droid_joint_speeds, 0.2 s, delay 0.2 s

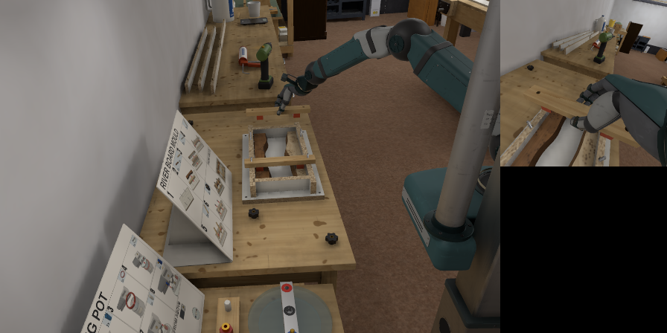R joints -36 56 67 11 45, 668 484 122, -2 50 -86, 100 3 0, 26, tips 15 25 124, 24 66 125, 7 66 125. Torso joints 714. Base. Camera -653 511 732, 84 6 -54, 3 -100 -7

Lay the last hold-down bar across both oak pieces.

[-0.01, -0.05, 0.07, -0.03, 0.03, 0.88, 0.000, 0.000, 0.000, 0.000, 0.000, 0.000, 0.000, 0.000, 0.000, 0.000, 0.004, 0.000, 0.00]
